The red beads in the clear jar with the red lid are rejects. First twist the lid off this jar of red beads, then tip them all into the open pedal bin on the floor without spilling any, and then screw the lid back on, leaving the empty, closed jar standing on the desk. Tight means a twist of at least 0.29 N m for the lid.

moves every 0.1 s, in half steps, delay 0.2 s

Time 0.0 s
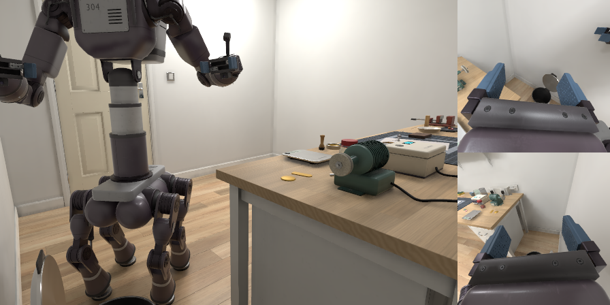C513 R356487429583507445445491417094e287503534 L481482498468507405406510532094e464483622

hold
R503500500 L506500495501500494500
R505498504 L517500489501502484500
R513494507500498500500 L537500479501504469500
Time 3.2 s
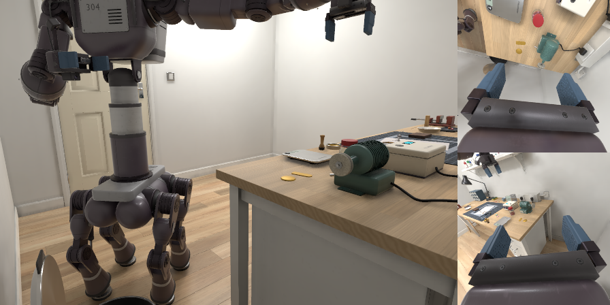C513 R404484442595500468468500405094e312502526 L580468459497600494564497424094e521426524

L509498498506518495500
hold
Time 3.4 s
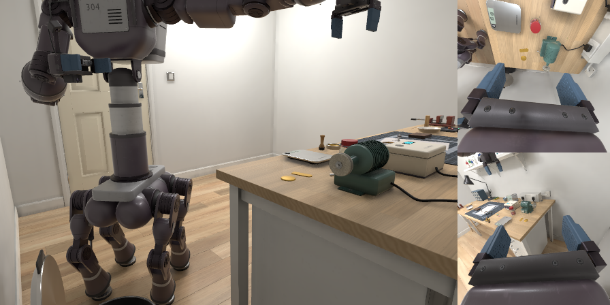C513 R405485441595500469469500405094e313502525 L582467459499600499554500416094e518424518

hold
L499500498500500500500
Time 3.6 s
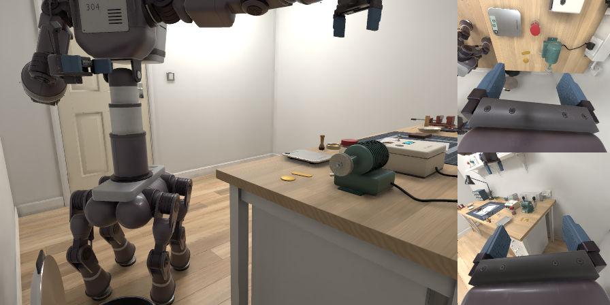C513 R405485441595500469469500405094e313502525 L582467459500600500551500414094e518424517

hold
hold
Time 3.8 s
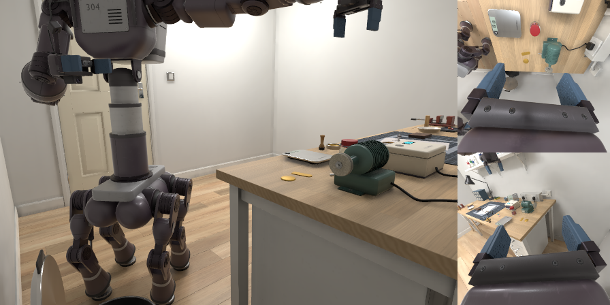C513 R405485441595500469469500405094e313502525 L582467459500600500551500414094e518424517

R500504500 L502504499
R500512500e491510495 L502512499e499516496
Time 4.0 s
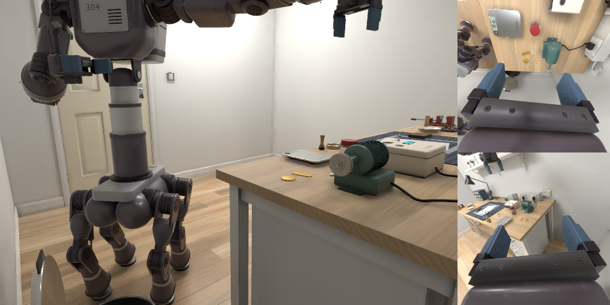C513 R405485441595500469469500405094e313502525 L582467459500600500551500414094e518424517

R500524500e484520489 L500524500e499530498
R500534500e479530486 L500536500e501542502
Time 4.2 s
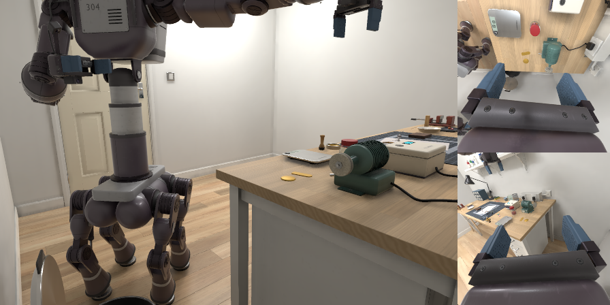C513 R405486441595500469469500405094e312502525 L582467459500600500551500414094e518424516

R502542499e482536486 L500542500e503546500
R500552500e483542488 L499552498502500499500e503552500
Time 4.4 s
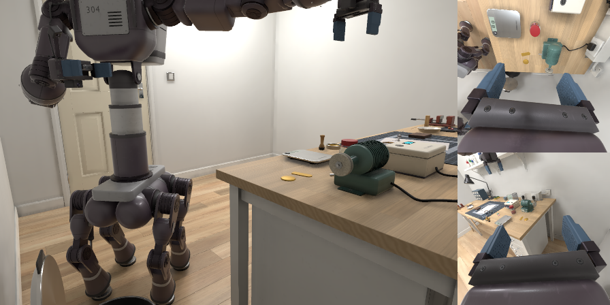C513 R405489441595500469469501405094e311504524 L582470459500600500551500414094e518427517

R500558500e485546491 L499556498e503554500
R500554500e488546491 L500554497e503552500
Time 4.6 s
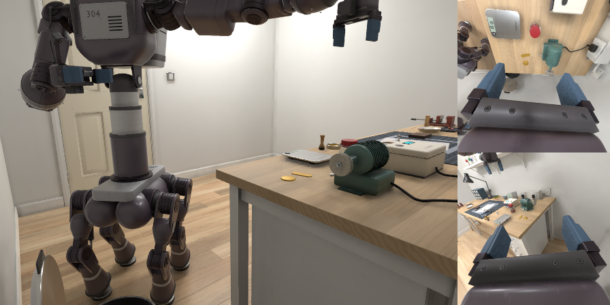C513 R405495441595500469469500405094e309510522 L582476459500600501551500414094e518434517

R500548500502500499500e487546490 L500548500e504550502
R500544500e487546490 L500542500500500500500e505546504
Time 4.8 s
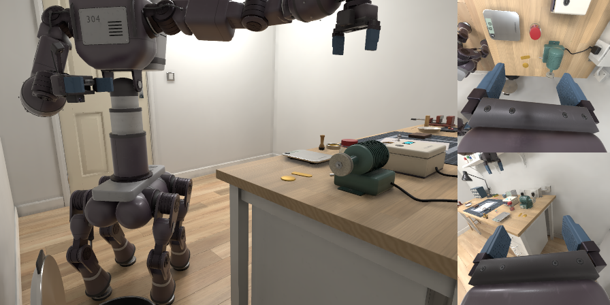C513 R405499441595500469469500405094e308512522 L582481459500600501551501414094e518437517

R500544500e489548489 L499542498e505544504
R500546500e489550489 L500544497e507546502
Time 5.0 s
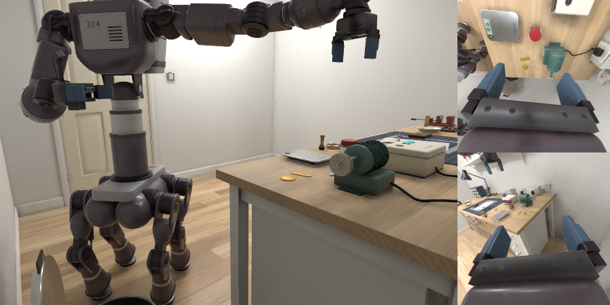C513 R405505441595500469469501405094e306519520 L582487459500600501551501414094e519445517

R500546500e487550487 L500544500502500499500e507546502
R500544500501500502500e487550487 L500542500e506544505
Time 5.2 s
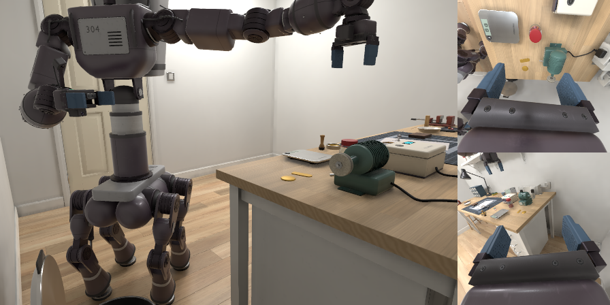C513 R405510441595500469469501405094e305524519 L582491458500600501551501414094e519449518

R500546500e487550487 L499544498e505542504
R500544500502500499500e487552487 L499544498e507542502
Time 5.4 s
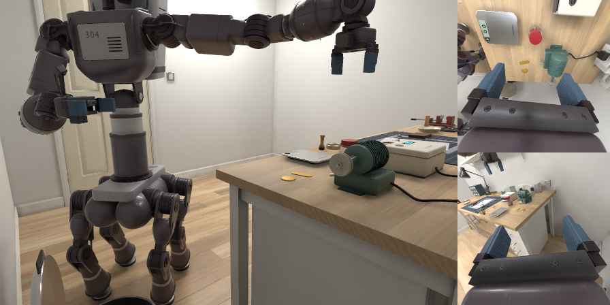C513 R405515441595501469469501405094e304529518 L582496458501600502551501414094e520454518

R500548500e487552487 L499546498501500502500e507542502
R500544500e489554486 L499544498e507542502
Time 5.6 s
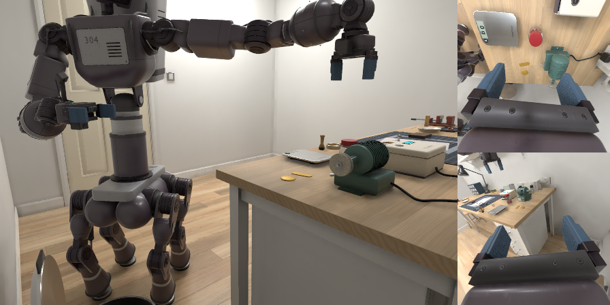C513 R405520441595501469469502405094e302534517 L582500458501600502551501414094e521458519

R500544500e490556487 L499546498e505542504
R500544500e490556487 L500546497500502500500e505542504
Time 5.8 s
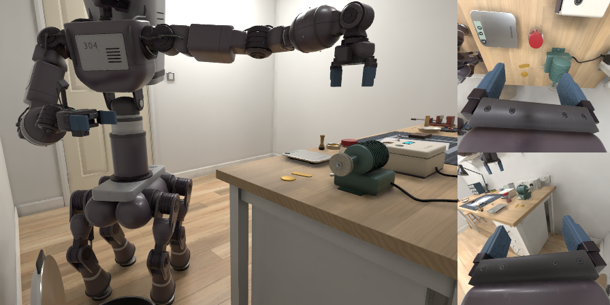C513 R405524441595500469469502405094e301540516 L582505458500600503551502414094e521463519

R500542500e493556488 L500542497e505540504
R500540500e495558491 L499540498e504540502
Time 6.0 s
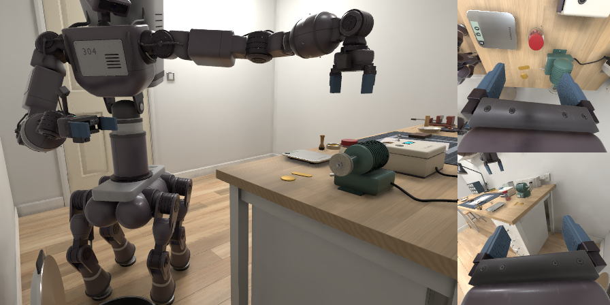C513 R405529441595500469469502405094e300546514 L582510458500600503551502414094e522467519

R500542500e497560492 L500544500e502542503
R500544500e498560494 L500546500e502544503
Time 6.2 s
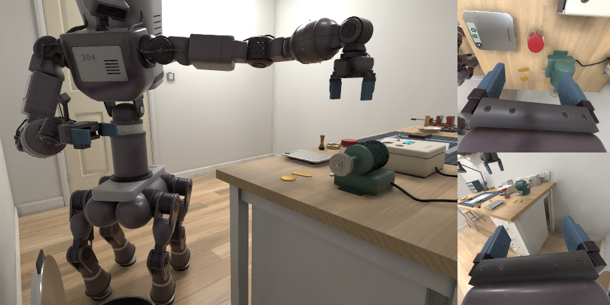C513 R405533441595500469469502405094e300551513 L582514458500600503551502414094e522471520

R500542500e501560494 L499544498e501546502
R500536500e504560495 L499540498e501548502
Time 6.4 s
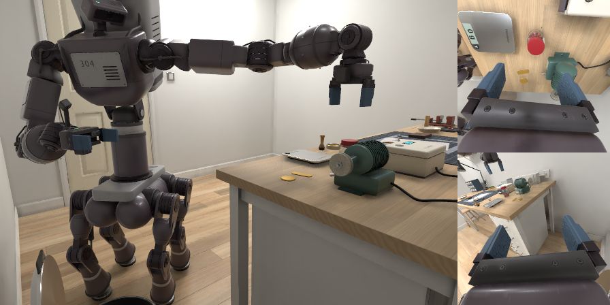C513 R405537441595500469469502405094e299555513 L582518458500600503551502414094e523473520

R498538501e505562496 L498542501e501550502
R500536500e509562498 L501540502498500501500e498552501
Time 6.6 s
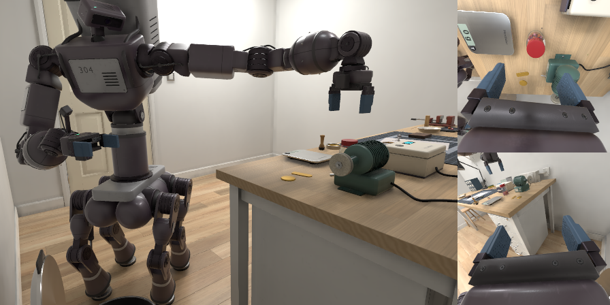C513 R405542441595500469469502405094e300564512 L582523458500600502551502414094e523480520

R500528500497500500500e514562499 L501532502e498552501
R500516500e516554498 L501522502497500500500e498546501
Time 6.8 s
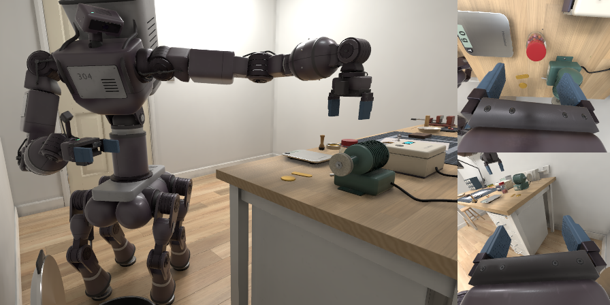C513 R405546441595501469469502405094e300570512 L582527458500600502551502414094e523485520

R499508498497500500500e510534497 L500512500497500500500e498532501
R500500500 Le498514501
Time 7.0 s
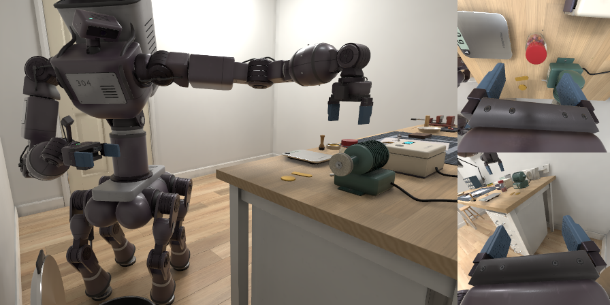C513 R405548441595500469469501405094e302576512 L582529459500600501551501414094e522490520

R501496502498500501500 L500500503
R501502502
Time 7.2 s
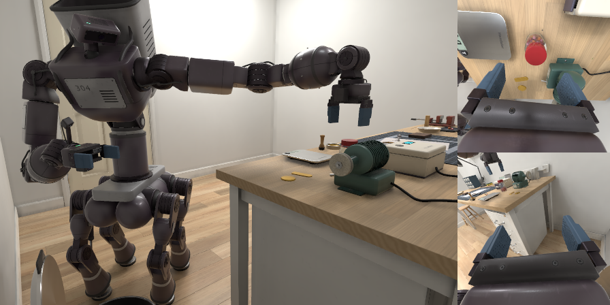C513 R405548441595500469469500405094e303578511 L582529458500600500551500414094e522492520

hold
hold
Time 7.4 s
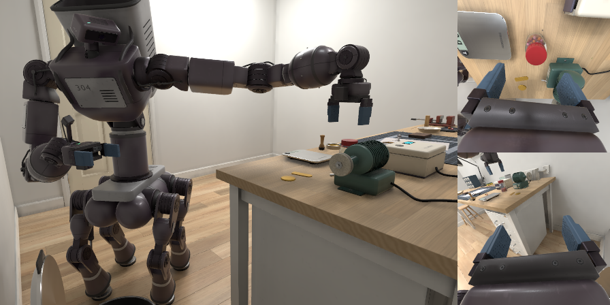C513 R405547441595500469469499405094e303578511 L582529459500600500551500414094e522492520

L504512502500500500474
L508528501
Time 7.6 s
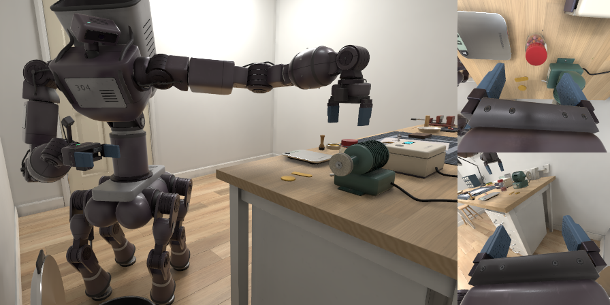C513 R405548441595500469469500405094e303578512 L582529459500600500551500414094e522492520

L515548503
L516558505
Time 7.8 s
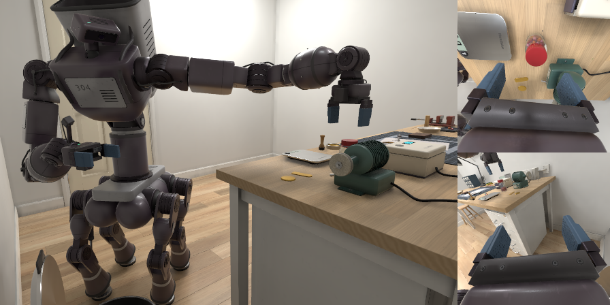C513 R405547441595500469469500405094e303577512 L583532459500600500551500414094e522493520

L512556506
L507548502
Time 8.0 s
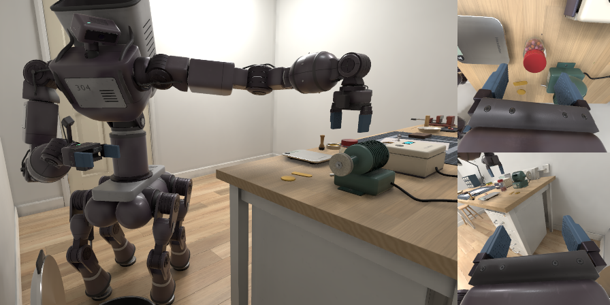C513 R405548441595500469469500405094e303578512 L584536459500600500551500414077e522494519

L503534500
L500522500
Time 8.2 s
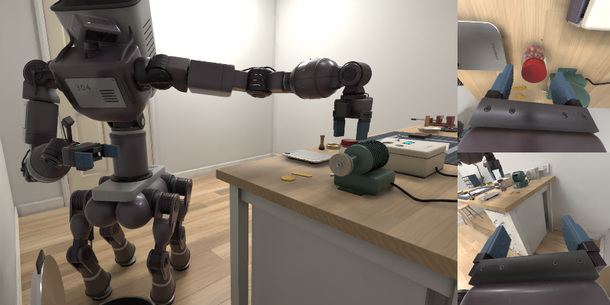C513 R405548441595500469469500405094e303578512 L585542460500600500551500414068e522497518

hold
hold
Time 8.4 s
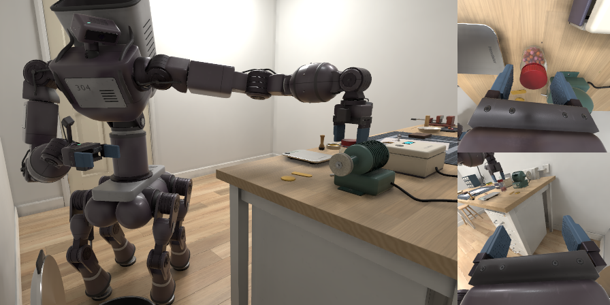C513 R405548441595500469469500405094e303578512 L585545460500600500551500414068e522499518

hold
L500500500500500500460
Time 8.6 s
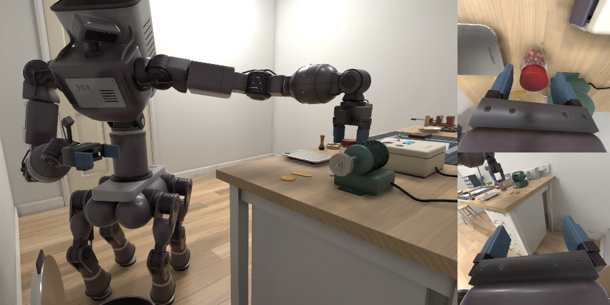C513 R405548441595500469469500405094e303578512 L585545460500600500551500414068e522499518

L500502500500500500460
L500502500500500500460
L500500500500500500460
L500500500500500500460
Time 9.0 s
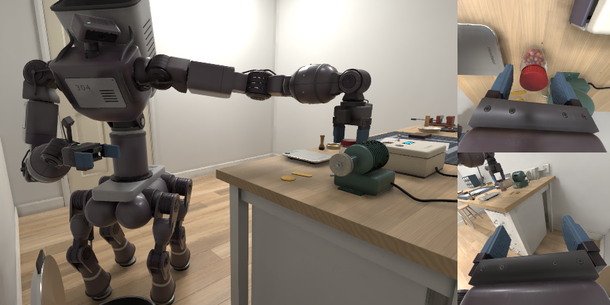C513 R405548441595500469469500405094e303578512 L585545460500600500551500414062e522499518

L500500500500500500490
L500500500500500500490
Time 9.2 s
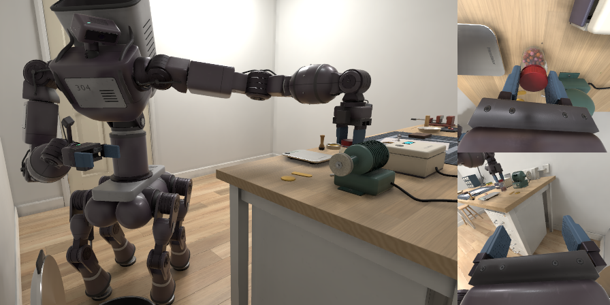C513 R405548441595500469469500405094e303578512 L585545460500600500551500414044e522499518

L500500500500500500490
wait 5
L500490500
L500478500
L496456501500502500500
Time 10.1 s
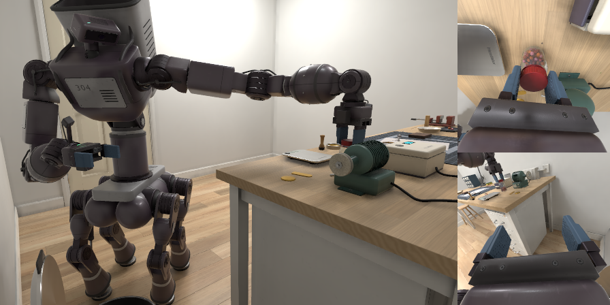C513 R405548441595500469469500405094e303578512 L585545460500600500551500414044e522499518

L487440503500506500500
L469428506500516500500
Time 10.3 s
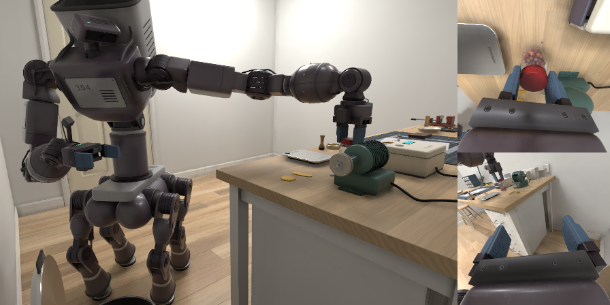C513 R405548441595500469469500405094e303578512 L585543460500600500551500414044e522497519

L449424509500528500500
L423428512500540500500
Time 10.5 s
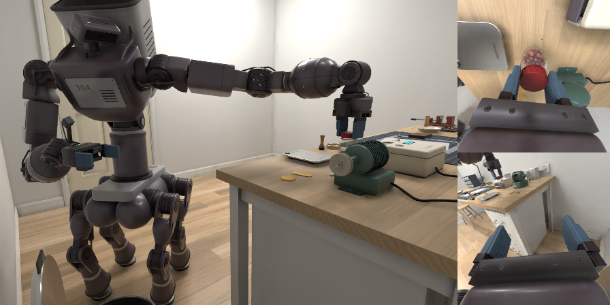C513 R405548441595500469469500405094e303578512 L584538460500600500550500413044e522496520

L405434511500550500500
L392442508500554500500e497466568
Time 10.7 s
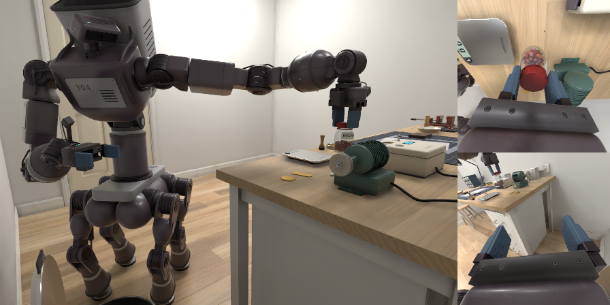C513 R405548441595500469469500405094e303577512 L578528461500600500539500408044e522493528

L386448503501556502500e497440561
L378454496501556502500e495434549
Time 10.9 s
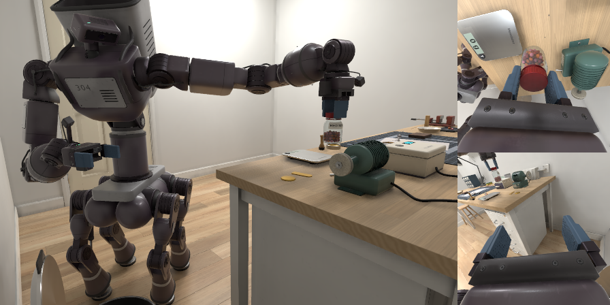C513 R405548441595500469469500405094e303578512 L568521462501600500521500402044e522491535

L376462490501554502500e494454535
L377470484500554500500e494454522
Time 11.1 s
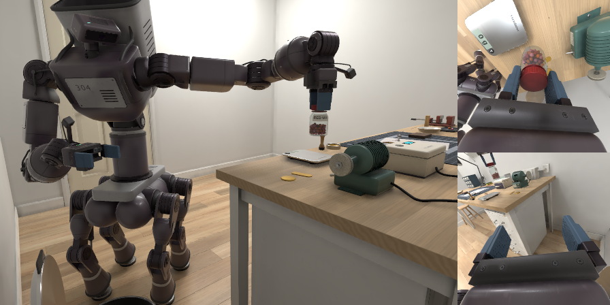C513 R405548441595500469469500405094e303578512 L556516462501600500502500400044e521484541

L375476483500554503500e497468510
L374480481500552503500e500484497
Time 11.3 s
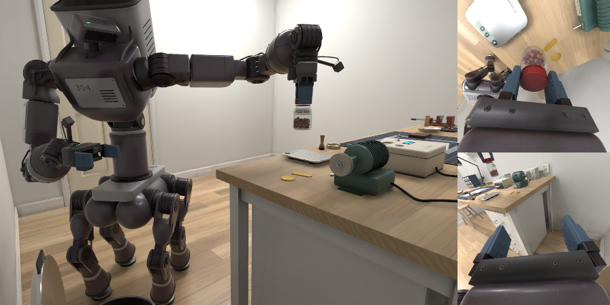C513 R405548441595500469469500405094e303578512 L543512461501600500483500401044e521480543

L374486478501552502500e503496485
L374494474500552500500e504494469
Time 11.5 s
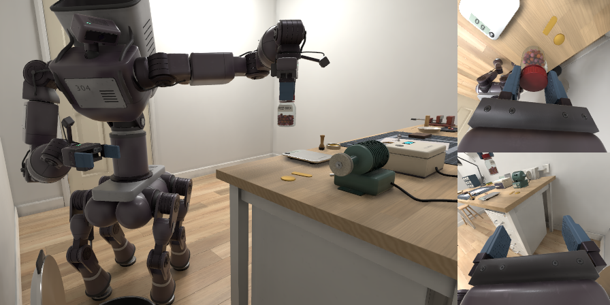C513 R405548441595500469469500405094e303578512 L534510460501600500469500405044e521478543

L371496471500552500500
L372502472498550501500
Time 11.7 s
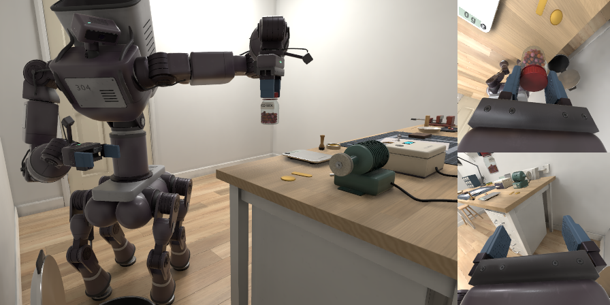C513 R405548441595500469469500405094e303578512 L518509457501600500449501414044e521477541

L374506471500550503500
L374512471501550502500
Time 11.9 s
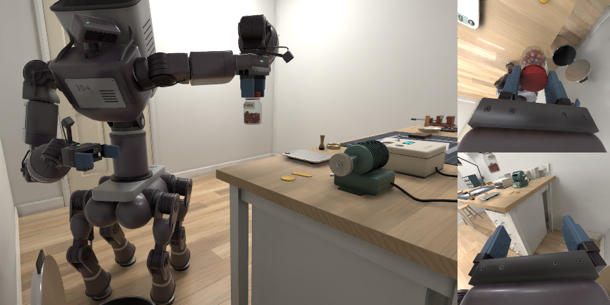C513 R405548441595500469469500405094e303578512 L505509454501600500434501425044e522476536

L373516470500550500500
L373520470498548501500
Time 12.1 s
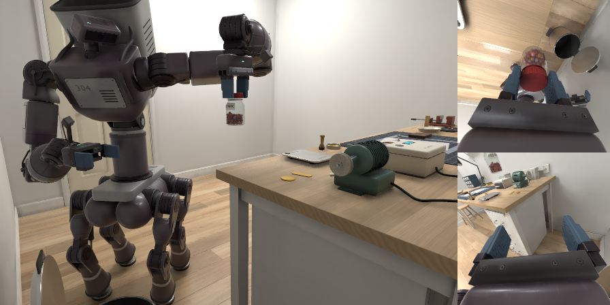C513 R405548441595500469469500405094e303578512 L496509452500600500425500434044e522476533

L376524470498548501500
L376530470501548502500
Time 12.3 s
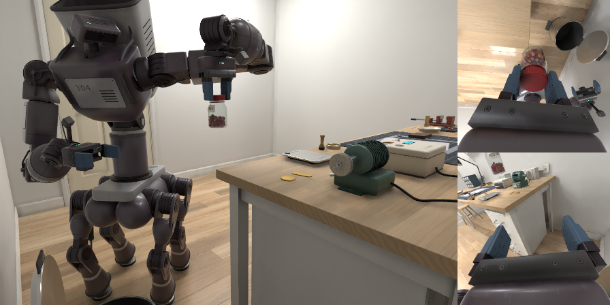C513 R405548441595500469469500405094e303578512 L480511448501600500412501452044e522473520

L376534470500548500500
L375536473500548500500
